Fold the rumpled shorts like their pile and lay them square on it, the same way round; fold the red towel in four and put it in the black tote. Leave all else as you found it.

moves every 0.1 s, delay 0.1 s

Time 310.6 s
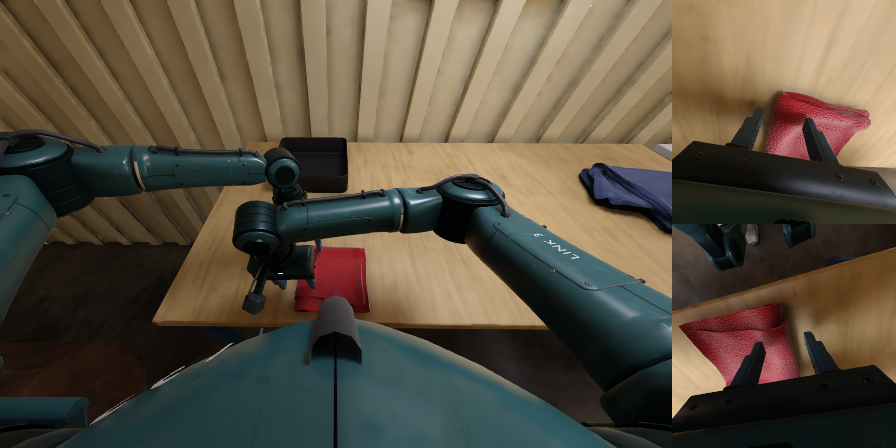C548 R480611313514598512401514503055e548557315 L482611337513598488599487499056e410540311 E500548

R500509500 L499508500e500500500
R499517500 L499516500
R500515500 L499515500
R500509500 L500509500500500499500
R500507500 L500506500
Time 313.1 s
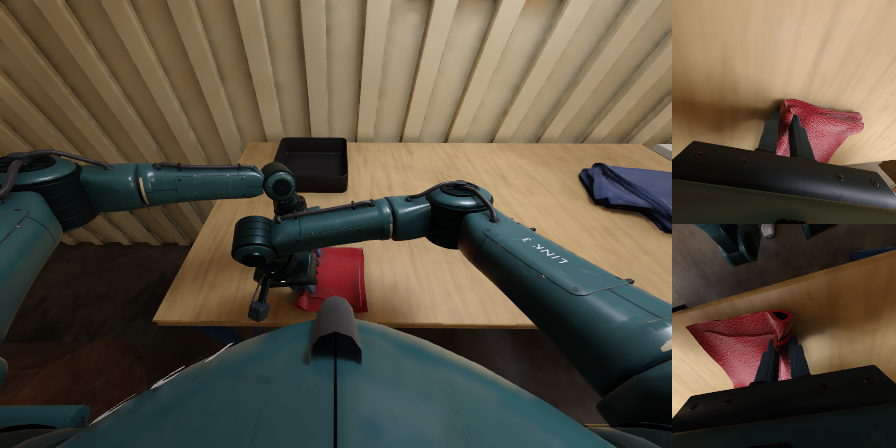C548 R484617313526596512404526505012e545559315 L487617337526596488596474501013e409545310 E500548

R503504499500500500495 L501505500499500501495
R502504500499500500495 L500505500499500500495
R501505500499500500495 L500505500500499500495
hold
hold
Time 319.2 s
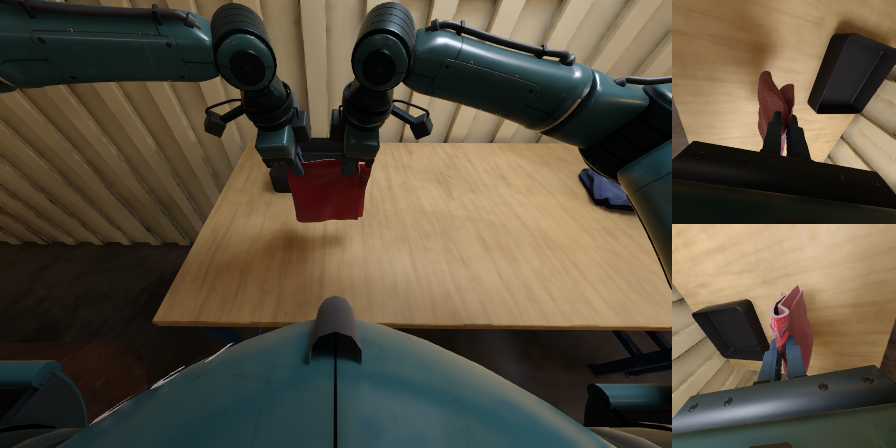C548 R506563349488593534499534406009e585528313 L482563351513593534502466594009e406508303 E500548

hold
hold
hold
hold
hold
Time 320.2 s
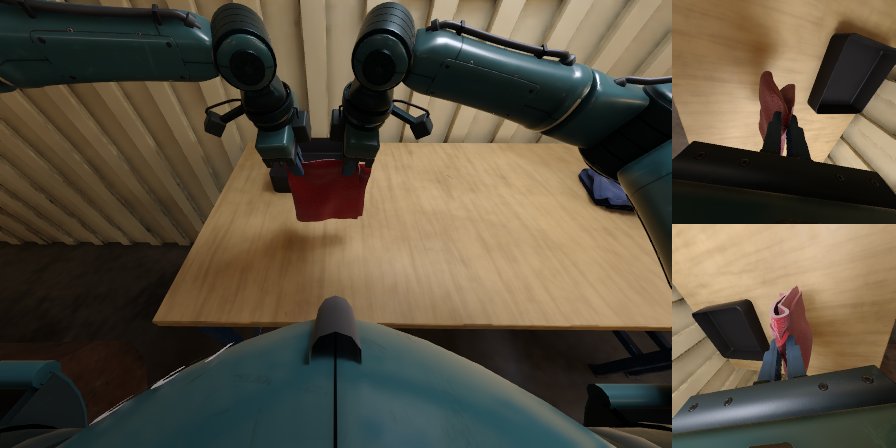C548 R506563349488593534499534406009e585528313 L482563351513593534502466594009e406508303 E500548

hold
hold
hold
hold
hold
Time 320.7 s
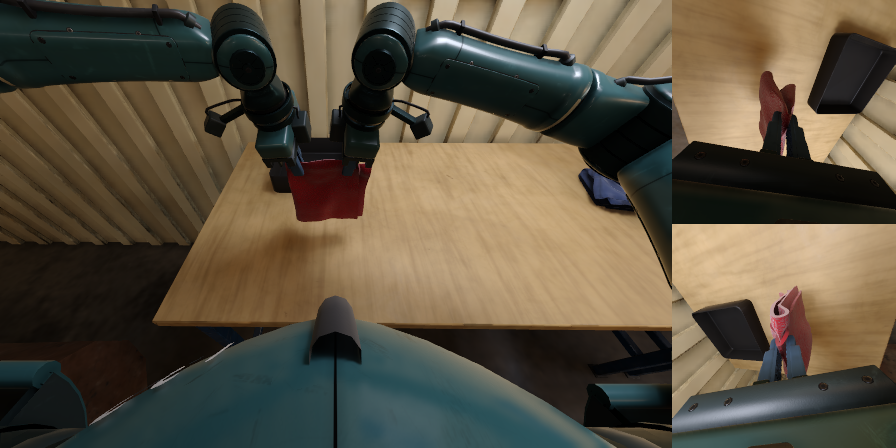C548 R506563349488593534499534406009e585528313 L482563351513593534502466594009e406508303 E500548

hold
hold
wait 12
B502502500
B508507499
B519515498
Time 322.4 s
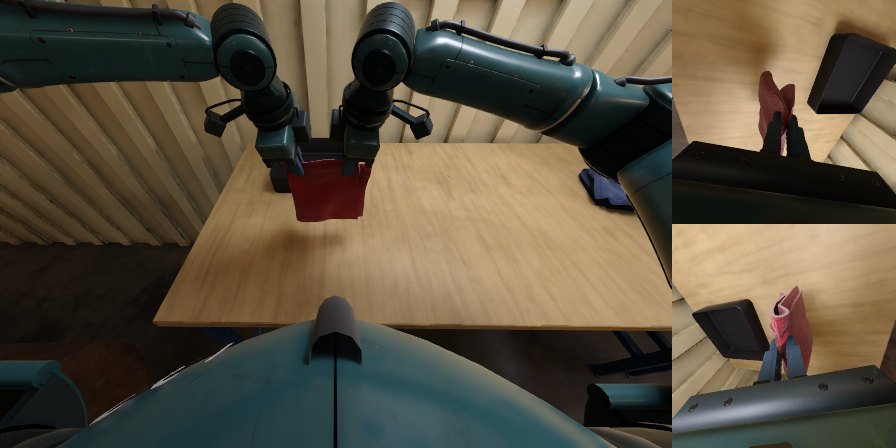C548 R506563349488593534499534406009e585528313 L482563351513593534502465594009e407508303 E500548

B528523497
R501502501 B534528496
B534528496
B531525497
B523519498
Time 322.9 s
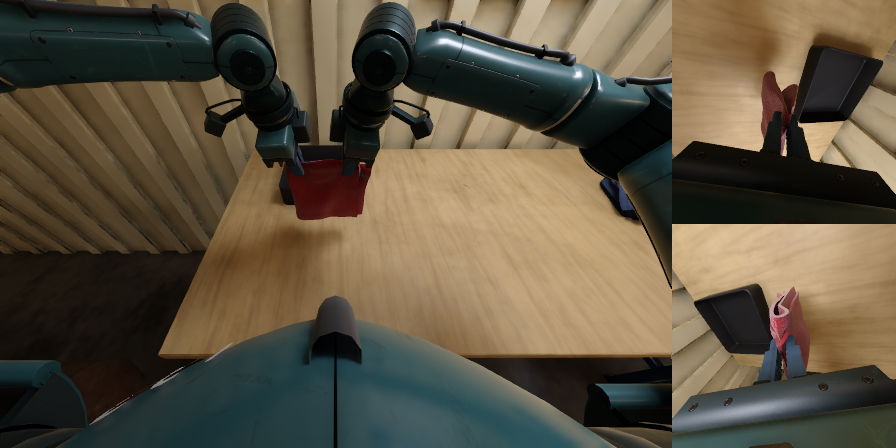C548 R506563349488593534499534406009e587528311 L482563351513593534502466594009e408508301 E500548

B512510499
hold
hold
hold
hold
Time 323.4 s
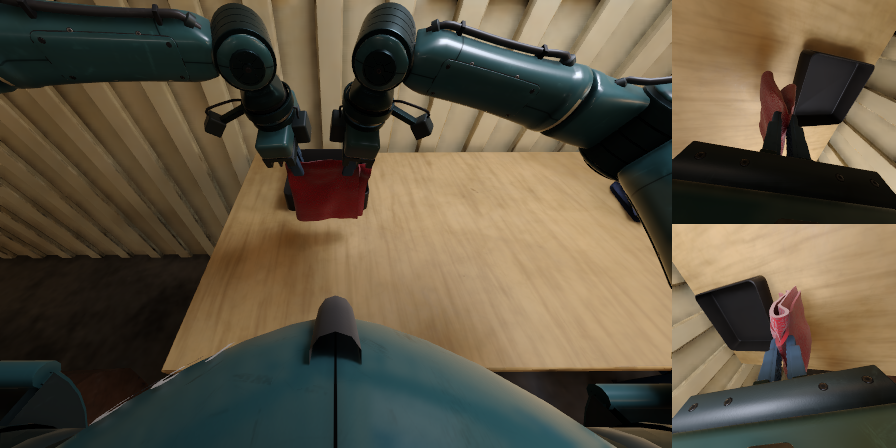C548 R506563349488593534499534406009e585528313 L482563351513593534502465594009e406508304 E500548

hold
hold
R500500500500500500500 L500500500
hold
hold
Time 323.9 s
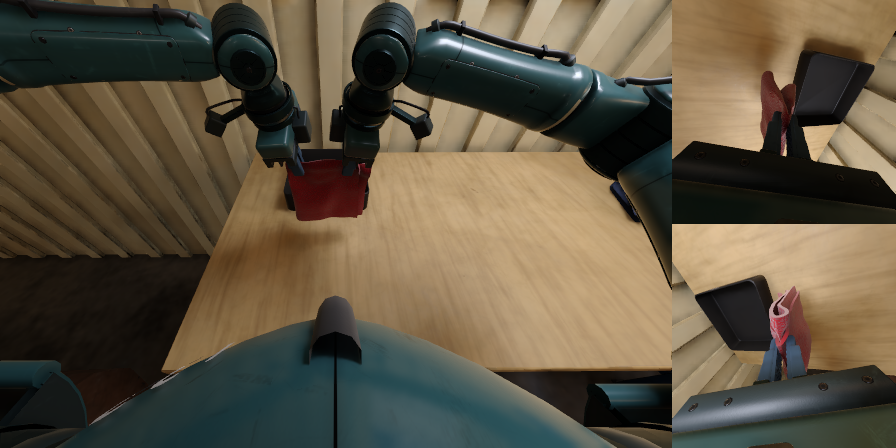C548 R506563349487593534498534406009e585528313 L482563351513593534502466594009e407508303 E500548

hold
hold
hold
hold
hold
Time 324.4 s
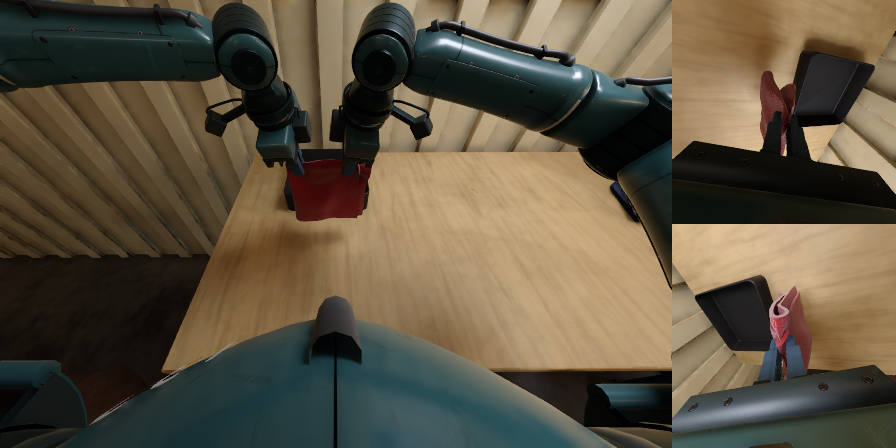C548 R506563349488593534498534406009e585528313 L482563351513593534502466594009e407508303 E500548

hold
hold
hold
hold
hold
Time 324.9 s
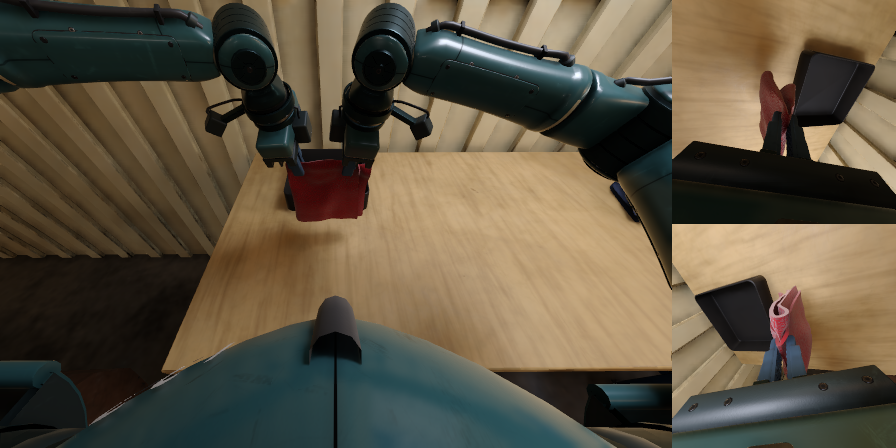C548 R506563349488593534498534406009e585528313 L482563351513593534502466594009e407508303 E500548

hold
hold
hold
R499498514504499499500 L498498514503499499500
R498496529507499499500 L497496528507499499500
R497496535508499499500 L496496534508499500500
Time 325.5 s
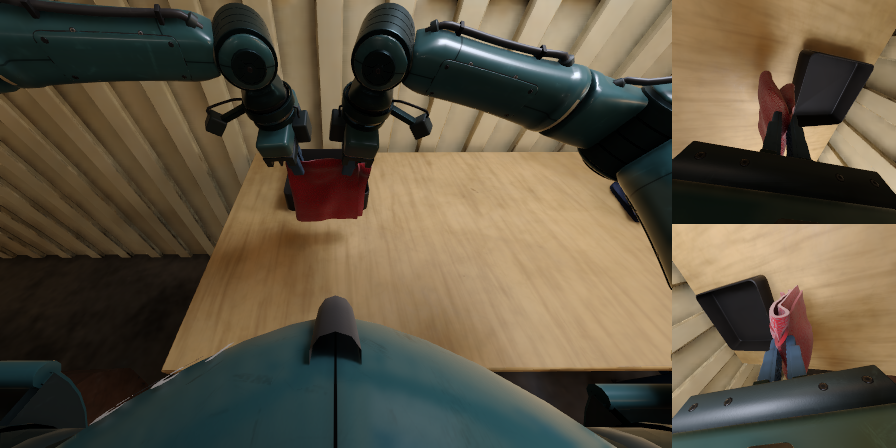C548 R506563351488593536498536407009e585528313 L482563353513593535502464593009e407508304 E500548

R497496535508499500500 L496496535508499500500
R498495535509499500500 L496495535508499500500e506501504
R498495535509499499500 L496496534509499500500e506500503
R498495535509500499500 L496495534509499500500
R498495535509500500500 L496496535509499500500
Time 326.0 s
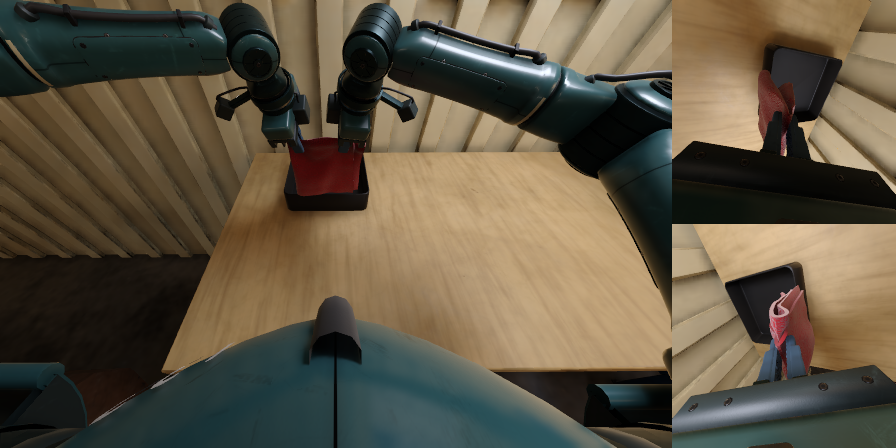C548 R504561370488587548500548412009e580528315 L480561371513587547501452588009e410510306 E500548

R499498535509500500500 L497498534509499500500
R499501534509500499500e491501502 L497501533509500500500
R499502533509500499500e491502502 L497503533509500500500
R500502533509500500500e491502502 L497503533509500500500
R500503533509500500500 L498503533509500501500
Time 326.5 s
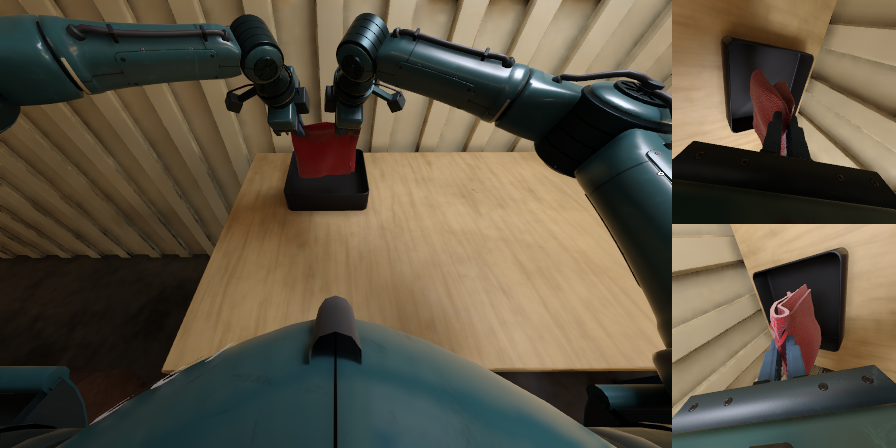C548 R502560388488580559500560420009e574529317 L479561389513579559500440580009e414513309 E500548

R500502533509500500500 L498502533509499501500
R500502532509500500500 L497502533508499500500e512508507
R500503531509501499500 L498503531508500500500e511506505
R501507525508501499500 L498507525507500500500
R501512518506500500500 L498512518506500500500
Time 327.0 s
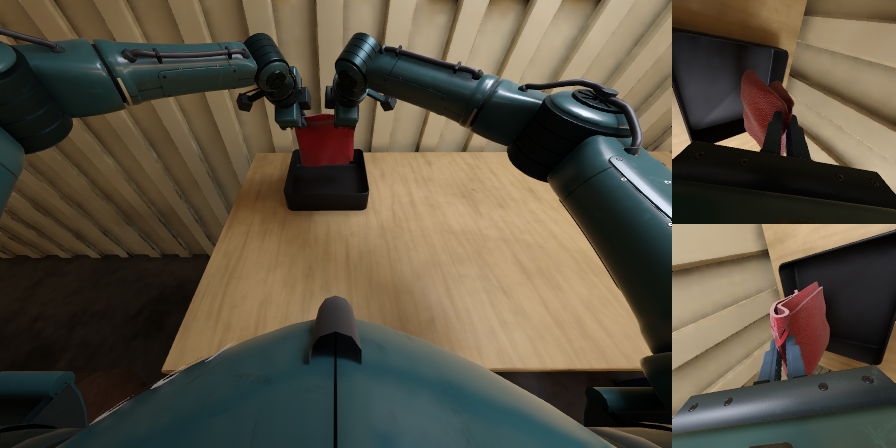C548 R501562406488570571500571430009e565532318 L478562407513570570500429571009e421519314 E500548

R502514514505500500500 L499514514505500500500
R502514514505500500500 L499514513505500501500
R502515514505500500500 L499514514505499501500
R502515514504500500500 L499514514505499500500
R501515514504501500500 L499515513504500500500
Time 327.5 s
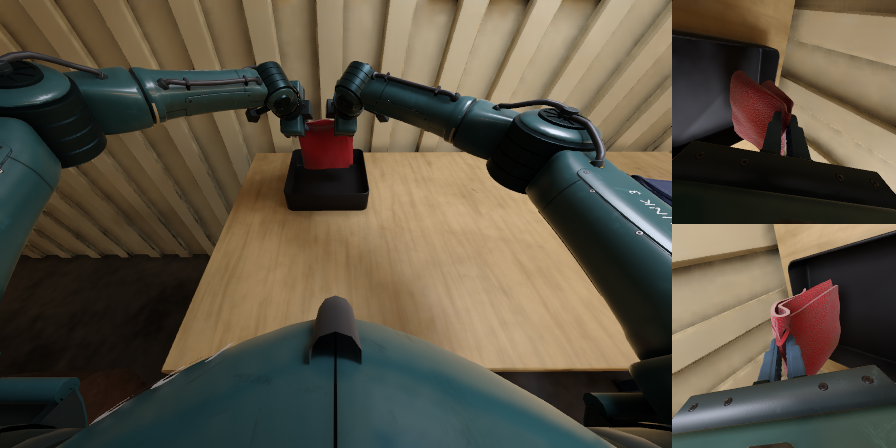C548 R501570413487564576500576435009e562537318 L478570414512564575500424565009e425525316 E500548

R501513512504501500500 L498513513504500500500
R502508508503500499500 L499508509
hold
hold
L498499500
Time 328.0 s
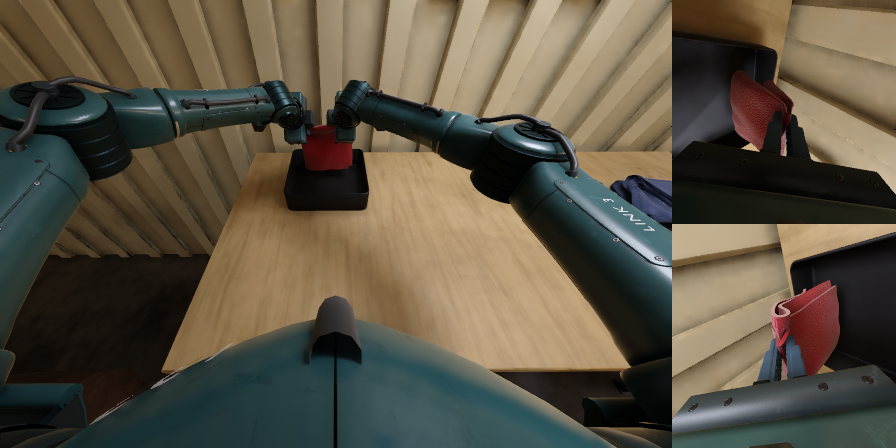C548 R501574417488562578500578438009e559540318 L478575418513562578500422562009e427529317 E500548

R501500501
hold
hold
hold
hold
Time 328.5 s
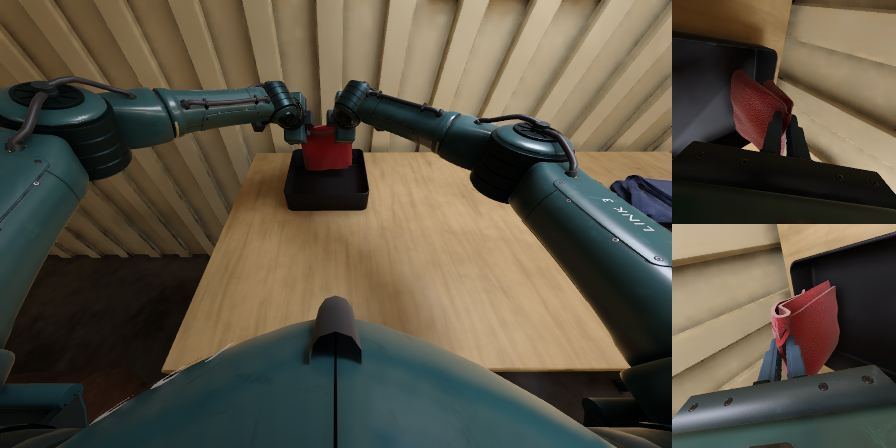C548 R501574417488562578500578438009e559540318 L478575418513562578500422562009e427529317 E500548

hold
hold
hold
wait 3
R502505504502501500500 L499505504502500501500
R502510507503501500500 L499510507503500500500
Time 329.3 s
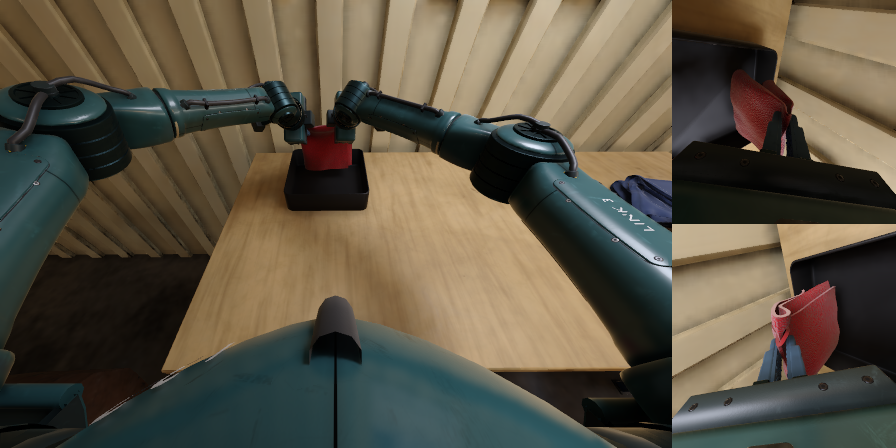C548 R501574417488562578500578438009e559540318 L478575418513562578500422562009e427529317 E500548

R501514508503500500500 L499514509503499500500
R501513508503500500500 L499513508503499500500
R502512507 L499512507
R502511506 L499511506
R501511505 L498510505
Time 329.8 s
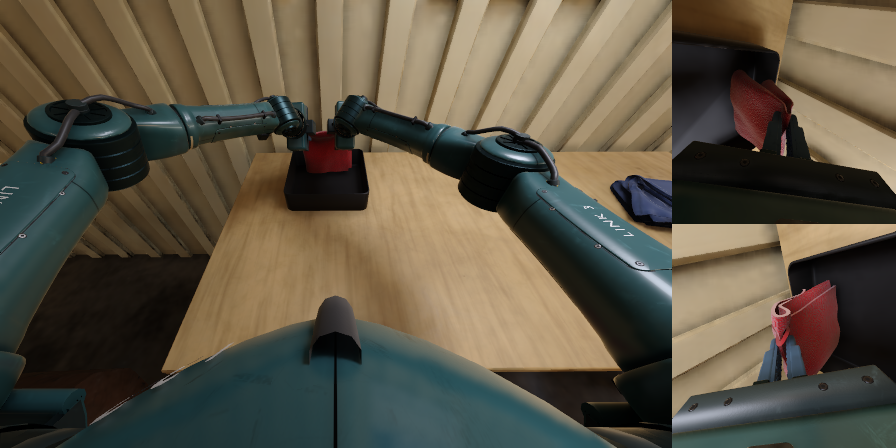C548 R501581421488559580500580441009e556544318 L478581422513559580500420560009e430534318 E500548

R501511504 L498510504
R502513499499501500500 L499513499499500500500
R502515494496500500500 L499515494496500500500
R501516491495500500500 L498516491495500501500e498500500
R501516490495500500500 L498516490495500501500
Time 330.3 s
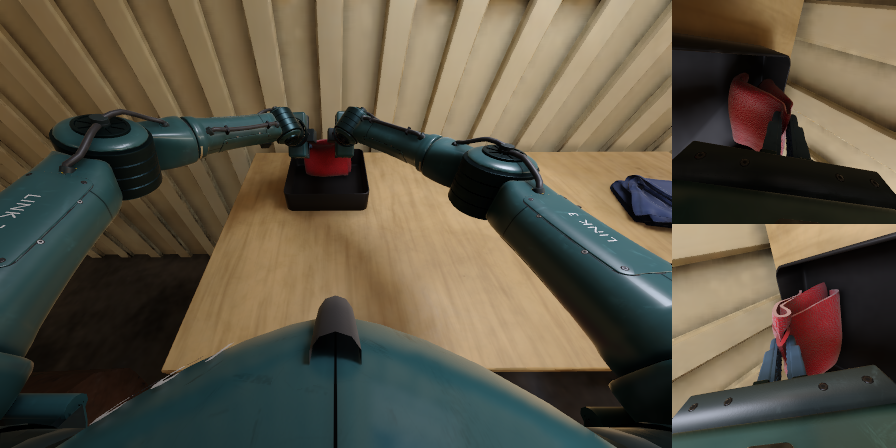C548 R501588420487562577500578437009e554548318 L478589421513562577500422563009e431537318 E500548

R502516488494501500500e504502501 L499515488494499500500
R502515487493501500500e505499500 L499514486492499500500
R501515486492500500500 L498515486492500500500
R501516486491500500500 L498516486492500500500
R501516486491500500500 L498515486492499501500
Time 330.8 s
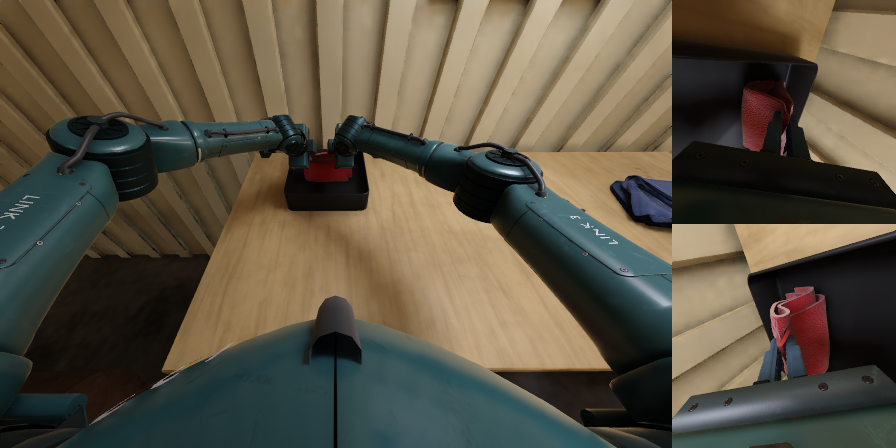C548 R501596415488570571500571430009e556549318 L478596416513570570500429571009e430538318 E500548

R502516486492501500500 L499514486491500501500
R502514486492501499500 L499514486491500500500
R501512487492500500500 L498513487492500500500
R501512488492500500500 L498512488493500500500
R502512488492500500500 L499511488492500501500
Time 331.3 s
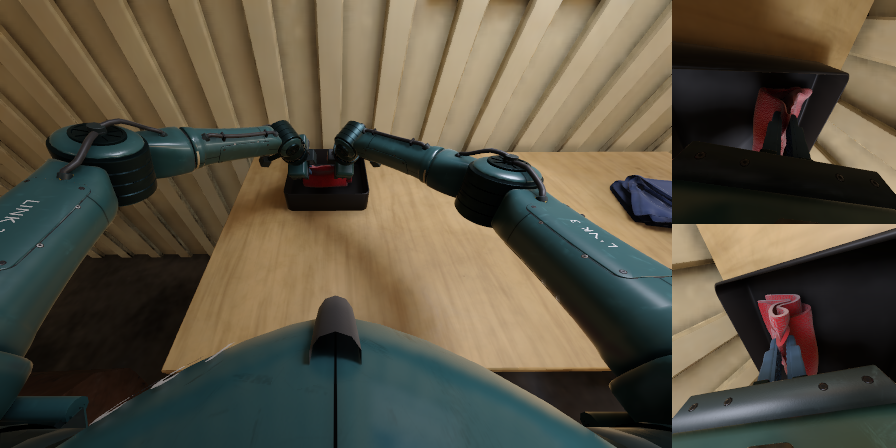C548 R501603407488579560500561421009e558551317 L478603408513579560500440580009e429540317 E500548

R502512488492500500500 L499512488492499501500
R502512488492501500500 L499511488492499500500
R501512489492501499500 L499511488492500500500
R501511490492500499500 L498511490492500501500
R501511491492500500500 L499511490492500501500
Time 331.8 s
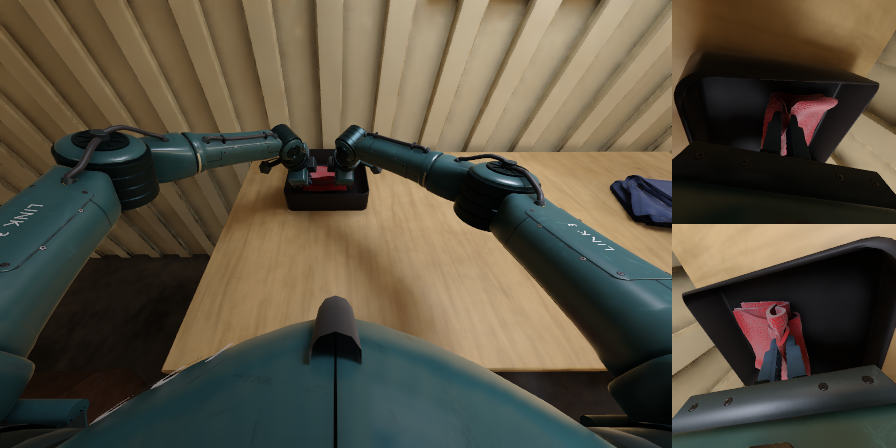C548 R501609401488586549500550413009e557552317 L478609402513586549500451587009e429542317 E500548

R502510491492501500500 L499510491493500500500
R502507494 L499506494495500500500
R501503497
hold
hold
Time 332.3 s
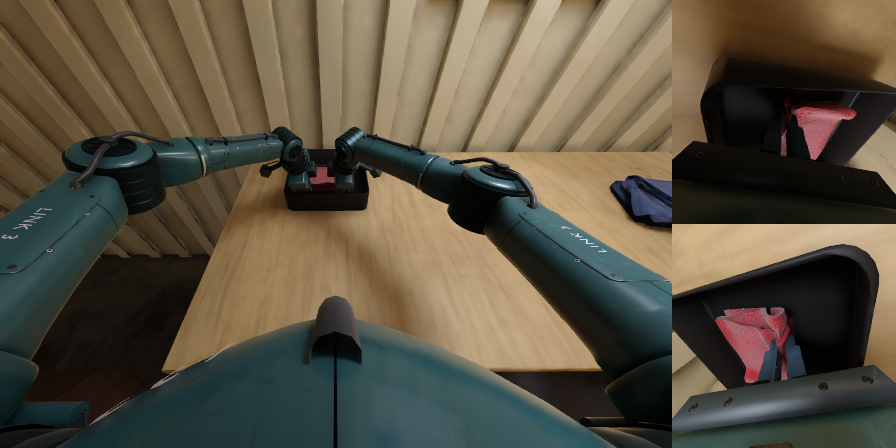C548 R501612398488590542500542409009e556554317 L478613399513590541500459591009e430543317 E500548

R501496498500500500500 L498496498501500501500
R501492496502500500500 L498491496503500501500
R502494494 L499493494
R502500492 L499500492
R501503492 L498502492e494495499
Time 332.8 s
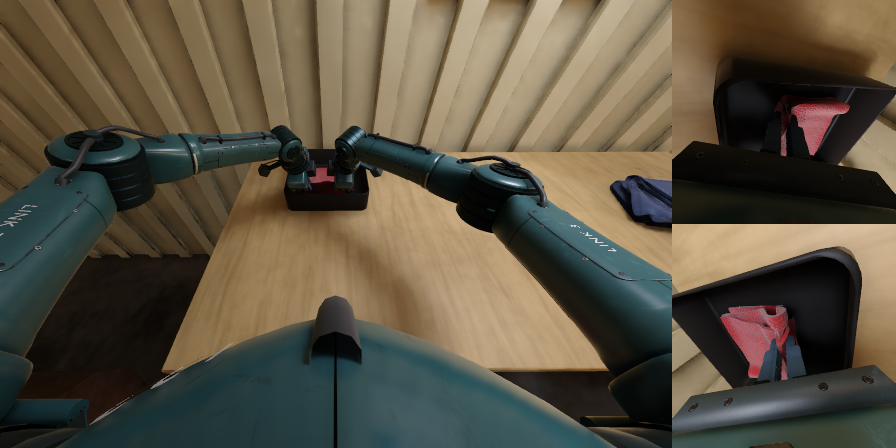C548 R501610396488589544500544410009e559553317 L478610397513589544500456590009e427541317 E500548

R501503493 L498502493e495496499
R502502495 Le497498499
R502501498 L499501498
hold
L498500500500499500500
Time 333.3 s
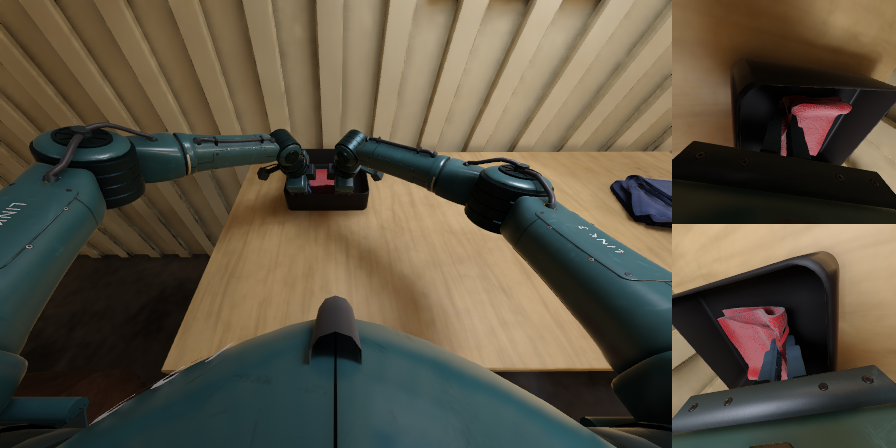C548 R501611393488589544500544410009e562553317 L478611395513589543500456590009e425540316 E500548

hold
hold
R501501497498501500510 L499501497498501501510
R501501494496501500512 L499501494496501501513
R501500495494500500500 L499500495494500500500
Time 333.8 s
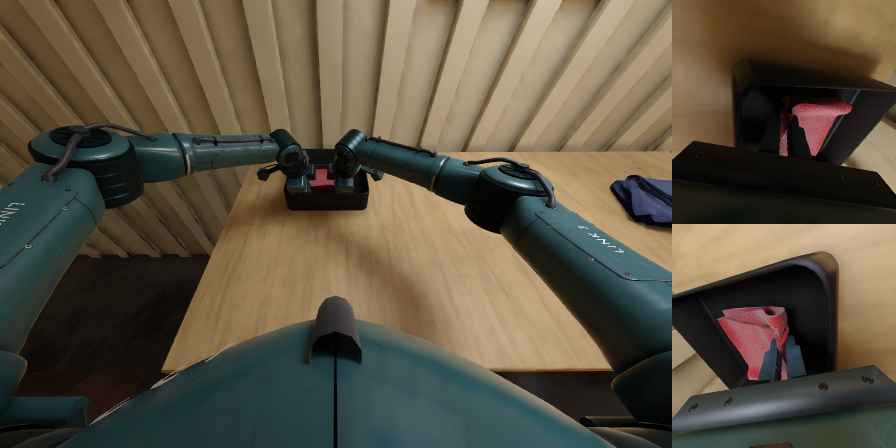C548 R502611393488590542499543410019e562553317 L478611394512590542501458591021e424540316 E500548

R500498497493500500506 L500498497493500500506
R499496497493500500500 L500496497493500500500
R500495497493500500500 L500495496493500500500
R499493497 L501493497
R500491498 L501491498
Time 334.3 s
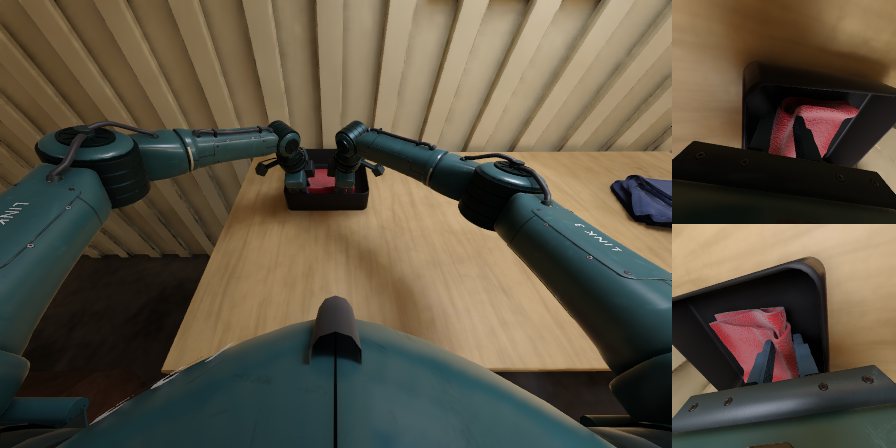C548 R502609391488594531500531405027e559552317 L478609392513594531500469595028e427540317 E500548

R500486499e505489501 L500486499
R500482499501500500500 L500483499501500500500
R500481498 L500481499502500500500
R500482498501500500500 L500481499e495487498
R499482499502500500500 L500481499502500500500e496486499
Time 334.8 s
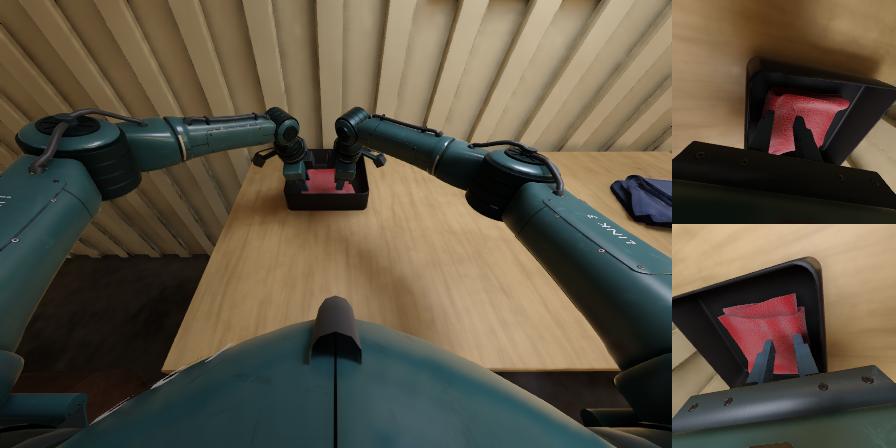C548 R502602390488594532500532405027e561547318 L478602391513594532501468595028e424536317 E500548

R501481498502500500509 L499481497502500500509
R508479493 L494479492
R515477487500500500517 L490477486500500500518
R519476485 L488476483
R519477483499500500507 L487477482499500500506
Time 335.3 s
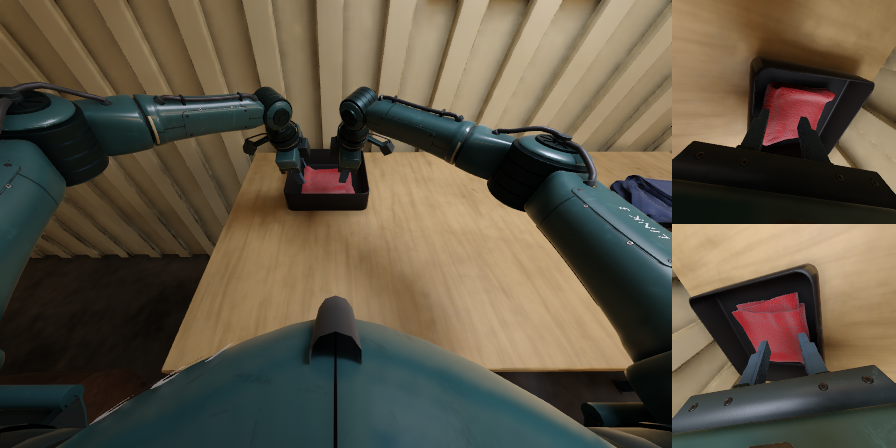C548 R505591387488593535500535406045e569543318 L476591387513593534500465594045e418529314 E500548

R519481480 L484482480
R520487477499500500506 L482487477499500500507e475488486
R521490475498500500500 L481489475e476487485
R521490474498500500506 L481490475498500500506e476491484
R521489474498500500500 L481490475
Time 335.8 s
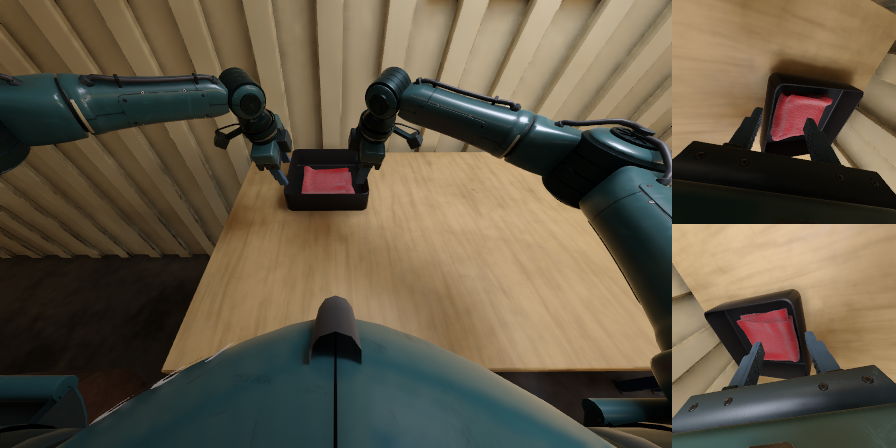C548 R516582376488593534499534406058e585539314 L467582376513593534500466594058e405522307 E500548

R521489474498500500506 L481489475498500500506
R521490475 L481489475
R520491477498500500500 L483490477
R512494485 L489495485499500501500
L496498495
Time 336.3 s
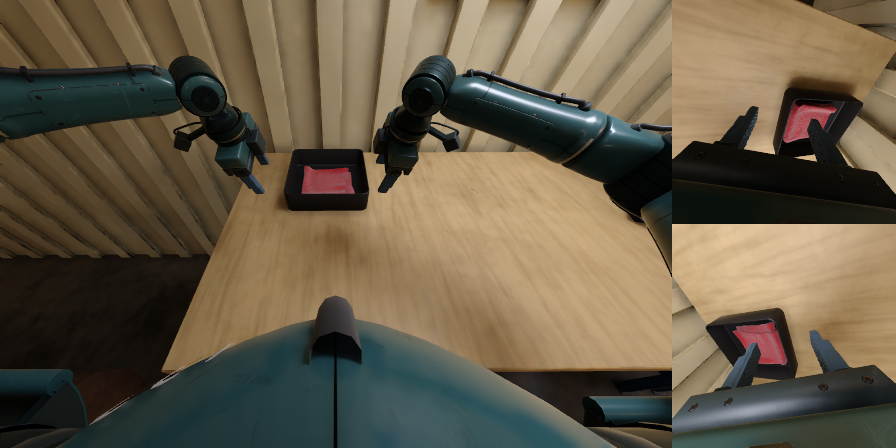C548 R527576362488594532499532405070e599538307 L457576362513594532500468595070e393520298 E500548

R500501500 L500500500499500500500
hold
hold
hold
R500500500 L500501501
hold
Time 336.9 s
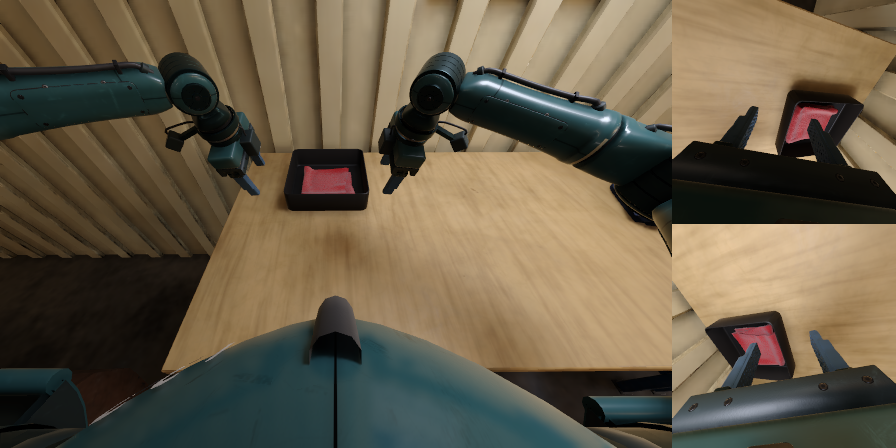C548 R529576361488594531499531405070e600537306 L456576361513594531500469595070e392519297 E500548

hold
hold
hold
hold
hold
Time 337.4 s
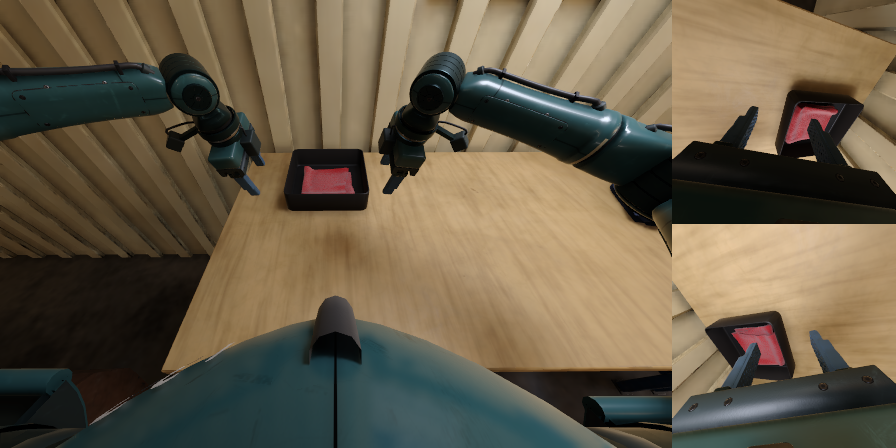C548 R529576361488594531499531405070e600537306 L456576361512594531500469595070e392520297 E500548

hold
hold
hold
hold
hold
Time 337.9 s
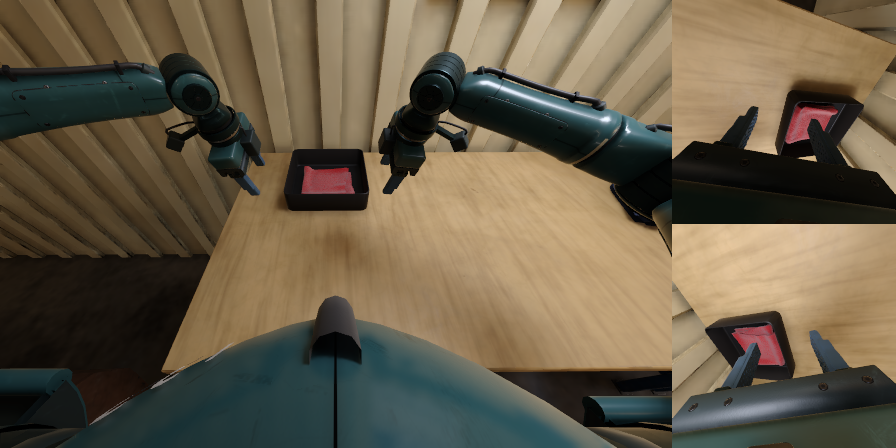C548 R529576361488594531499531405070e600537306 L456576361512594531500469595070e392520297 E500548

done
